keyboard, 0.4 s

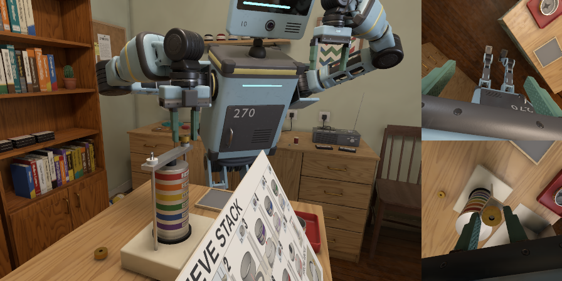R -61 146 609, 0 100 0, 90 0 44, 37. L 389 -34 880, 0 100 0, -95 0 -30, 110. Base. Camera 421, 0 25 97, 100 -2 0

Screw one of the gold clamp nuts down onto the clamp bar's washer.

R> q48
